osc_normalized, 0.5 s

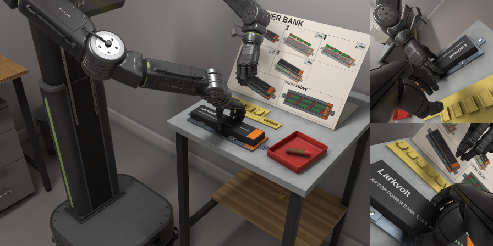R 455 180 31, -1 0 -100, -2 100 0, 52, tips 13 7 104, 17 71 105, 3 72 105, -11 72 102, -23 67 91. L 425 313 111, 14 4 -99, -27 96 0, 19, tips 12 -23 105, 19 -54 105, 6 -55 106, -8 -34 55, -18 -33 50. Base. Camera 1063 -642 708, -57 60 -56, 73 68 -2

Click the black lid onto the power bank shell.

[-0.004, -0.004, 0.003, -0.004, 0.001, -0.008, 0.04, -0.020, -0.247, 0.063, 0.003, 0.129, 0.020, -0.002, 0.067, 0.011, -0.005, 0.026, 0.004, 0.000, 0.000, 0.000, -0.002, -0.002, 0.002, 0.000, 0.000, 0.000, 0.13, -0.001, 0.063, 0.000, 0.008, -0.068, 0.000, 0.000, -0.062, 0.000, 0.000, 0.000, 0.000, 0.000, 0.000, 0.000, 0.000, 0.000, 0.000]
